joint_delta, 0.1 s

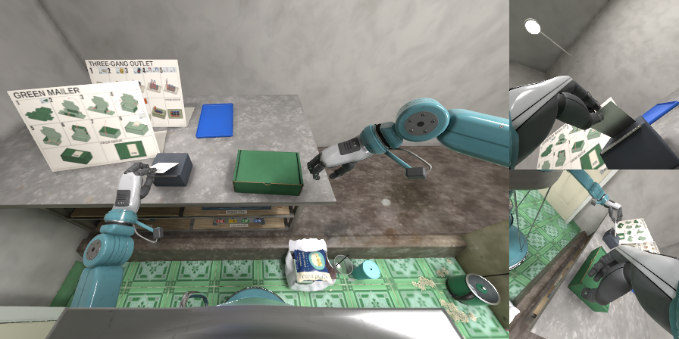R joints 90 65 -88 118 101 -54 -42, 422 -197 1017, 17 -3 -98, 6 100 -2, 26, tips 15 26 124, 21 67 125, 4 67 125. L joints -18 9 13 122 125 -6 -110, 458 316 988, 91 1 -42, -42 0 -91, 0, tips 16 -40 123, 21 -50 125, 4 -51 125. Torso joints 340. Base. Head 0 50. Camera 132 0 1391, 64 0 -77, 0 -100 0

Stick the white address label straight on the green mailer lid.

R499501500500500500499501t500500500i500500500m500500500 L544552385532485633497500t501492497i499507497m500503499 B500500500
